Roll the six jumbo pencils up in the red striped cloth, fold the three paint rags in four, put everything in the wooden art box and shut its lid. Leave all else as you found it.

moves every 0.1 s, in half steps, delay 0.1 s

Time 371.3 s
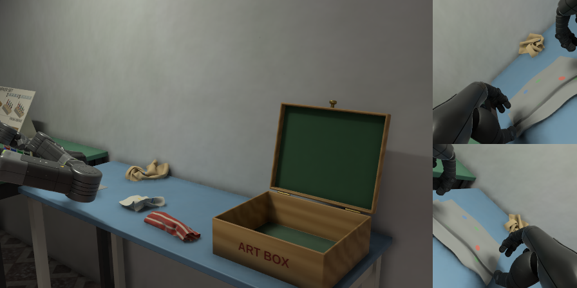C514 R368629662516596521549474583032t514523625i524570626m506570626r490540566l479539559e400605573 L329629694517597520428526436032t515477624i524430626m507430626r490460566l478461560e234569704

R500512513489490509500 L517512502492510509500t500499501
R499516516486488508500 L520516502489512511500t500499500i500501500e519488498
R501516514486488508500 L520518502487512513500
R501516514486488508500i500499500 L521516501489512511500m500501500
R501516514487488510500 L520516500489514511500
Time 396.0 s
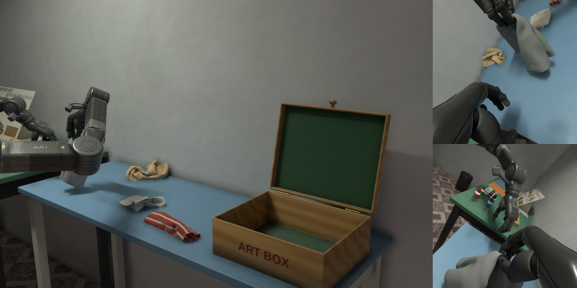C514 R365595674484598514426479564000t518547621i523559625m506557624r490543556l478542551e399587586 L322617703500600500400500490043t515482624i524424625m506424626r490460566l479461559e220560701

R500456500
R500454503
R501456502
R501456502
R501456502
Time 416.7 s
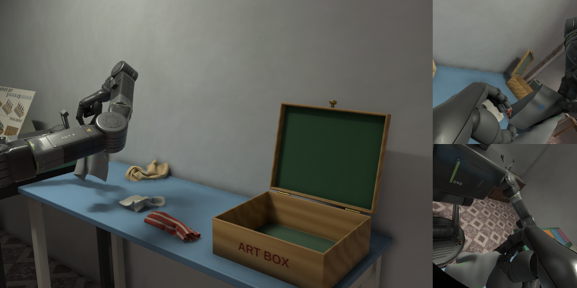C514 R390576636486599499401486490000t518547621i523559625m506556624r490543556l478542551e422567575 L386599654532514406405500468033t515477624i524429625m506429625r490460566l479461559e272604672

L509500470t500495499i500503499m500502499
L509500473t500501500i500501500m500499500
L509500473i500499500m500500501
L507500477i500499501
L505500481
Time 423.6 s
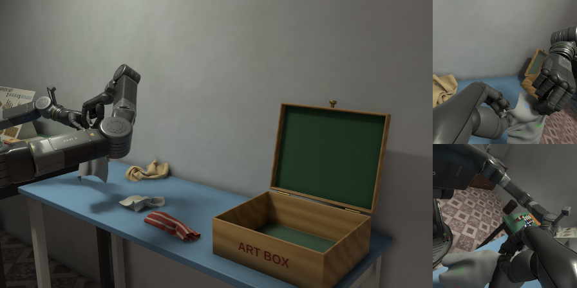C514 R392578638486599502402486516000t517547621i523559625m506556624r490543556l478542551e427570570 L377582658540541418410499456000t518456622i524443625m506449623r490457556l478458551e261584675

R502500499502508499500 L496464498517488509500e493450501
R502500499502510499500 L496462498517488509500e497452500
R503502500500510500500 L496464498516490508500e502458499
R503500500500510500500 L497464500516490508500
R503502500500508500500 L496468498515490509500
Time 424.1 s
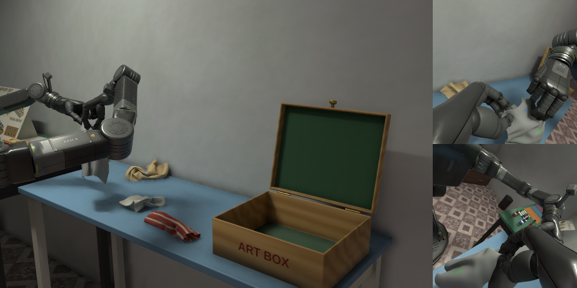C514 R393578639487599503404486524000t517547621i523559625m506556624r490543556l478542551e428570568 L376574659543555428415499448000t518456622i524443625m506449623r490457556l478458551e259572675

R503500498500506500500 L498470497513492507500t500485494
R503500498500506500500 L498476497509494505500
L499482498507496502500
L497488500504498502500i497512496
R500500497 Lt500485493m500505497
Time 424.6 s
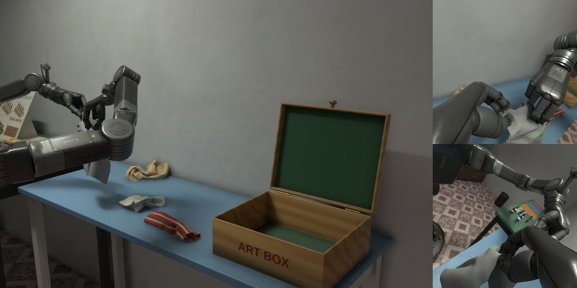C514 R393579640487599504405486529000t517547621i523559625m506557624r490543556l478542551e429570567 L376569659544564437418500442000t518456623i525442626m506449623r490457556l478458551e260565675

Li497513495
hold
hold
R500498497500500500500
Lt500484493
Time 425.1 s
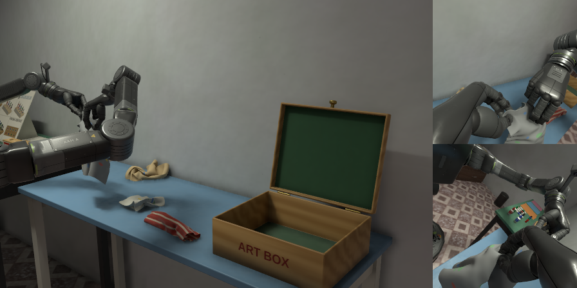C514 R393579640487599505405486529000t517547621i523559625m506557624r490543556l478542551e428570567 L376569659544565438418500442000t518456623i524443626m506449623r490457556l478458551e260565675

hold
hold
hold
Rt500508497i499492498m499494498r500500501
Rt499498500i500496499m500499499r500499504l501498503
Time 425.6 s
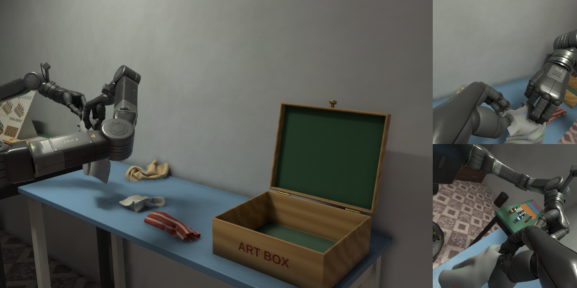C514 R393578640486599505406486529000t517547621i523559625m506557624r490543556l478542551e428570567 L376569659544565438418500442000t518456623i524443626m506449623r490457556l478458551e260565675

Rt498488503i500501500m500503501r500498508l501498506
Rt498486503i500502500m500504501r500499505l501498507
Rt498488503i500503501m500504501
Rt499495501i500501501m500502501r500500502l500500502
Rt500496500i500504500m500504500r500499503l500500501
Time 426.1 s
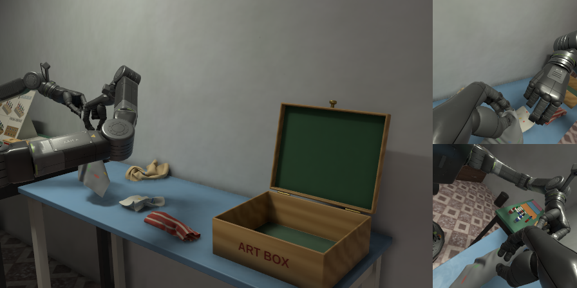C514 R393579640487599504405486529014t515533624i524561625m506561625r490541563l479539559e428570567 L376568660544564438418500442000t518456623i524443626m506449623r490457556l478458551e260565675

Rt500497500i500503500m500503500r500500502
Rr500500502
Rt500499500
Rt500497500i500503500m500503500
hold
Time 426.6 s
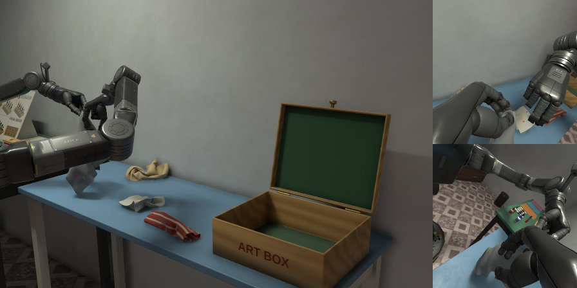C514 R393579640487599504405486529020t515529624i524564626m506565625r490540566l479539559e428570567 L376568660544564438418500442000t518456623i524443626m506449623r490457556l478458551e260565675

Rt500497500
Rt501500500i500500499m500499500
R499496496t500496500i500504500m500503500
R499494496i500504500
Rt500497500
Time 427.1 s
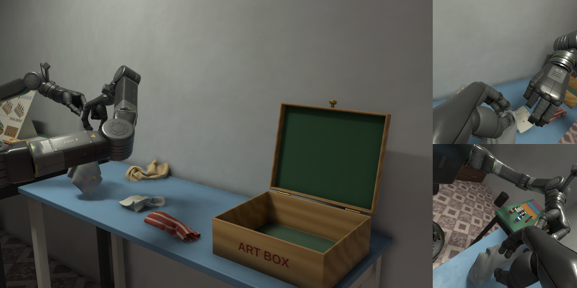C514 R393578640487599504405486529028t515525624i524569625m506568625r490540566l479539559e428570567 L376568660544564438418500442000t518456623i524443626m506449623r490457556l478458551e260565675

R500496497
hold
hold
hold
hold
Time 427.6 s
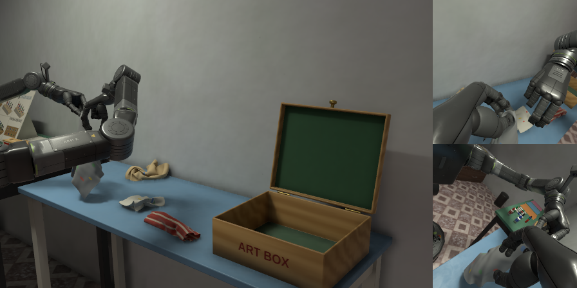C514 R393578640487599504405486529032t515523624i524570625m506570625r490540566l479539559e428570567 L376568660544564438418500442000t518456623i524443626m506449623r490457556l478458551e260565675

R505498494499506498500t500499500m500501500 L500496497501498502500
R511498491497514500500t500498500i500501500m500502500
R519500488494522499500 L502494496504498502500
R522502486494528499500t500498500i500502500m500502500 L500492497505498504500
R523502484493532498500 L502490499506498505500
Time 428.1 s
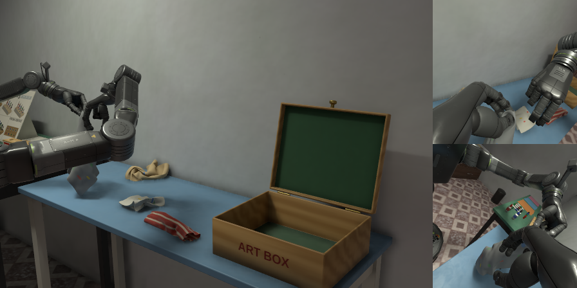C514 R396578638488599503409487540035t515522624i524571625m506572625r490540566l479539559e431570563 L376568660544566439419500441000t518456623i524443626m506449623r490457556l478458551e260564675

R526502485493534498500t500498500i500502500m500502500 L502492499506498505500
R525502486493532498500m500501500 L503492498506498505500
R523504487494532499500t500498500i500502500m500501500 L500492497506498505500
R519506488494530499500i500501500m500501500 L500492497505496504500
R518508491492530503500e511498471 L500492497505496504500
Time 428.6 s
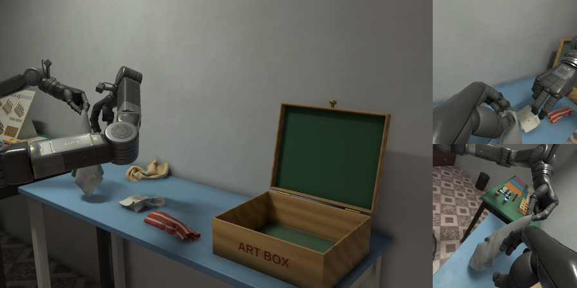C514 R401579636490599501422491562039t515520624i524574625m506574625r490540566l479539559e434570556 L376567660542570443420499440000t518456623i524443626m506449623r490457556l478458551e262561674

R517510492492528509500 L500492497506498505500
R515512493493528513500 L500492500505498506500
R514516495492528516500 L502492499505498504500
R512516496492528516500i500501500 L502492499505498504500
R512516496492526516500 L502492499506498505500
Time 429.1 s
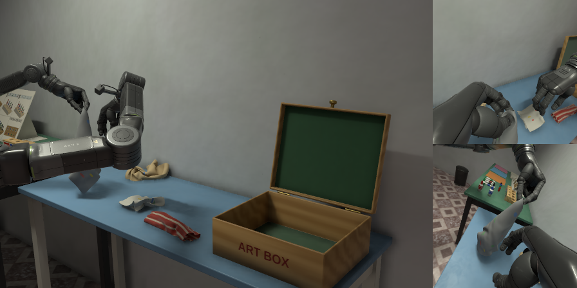C514 R406583634480598497443491582040t515519624i524574625m506575625r490540566l479539559e437573548 L377565660541575448422499438000t518456623i524443626m506449623r490457556l478458551e264558674

R510518497492526516500t500499500m500501500 L500492500506496505500
R510520497492528516500 L499492498506496505500
R509518498492528516500 L500490497505498504500
R510518497492526516500 L500490497505498504500
R510518497492526516500 L500492500505498504500
